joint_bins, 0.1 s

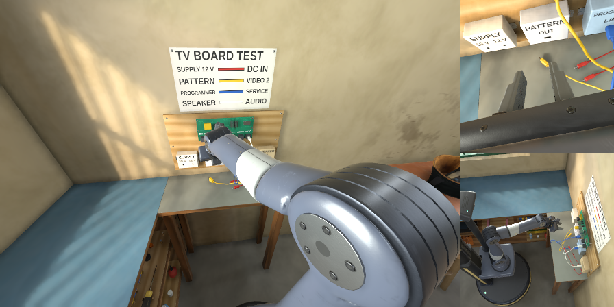R joints -19 11 86 -12 39 17, 568 141 1004, 70 10 -70, 14 -99 0, 34. Torso joints 311. Base. Head -8 32. Camera 29 141 1358, 84 -12 -53, -14 -99 0

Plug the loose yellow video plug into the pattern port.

129 133 136 135 113 118 78 128 128 128 128 128 128
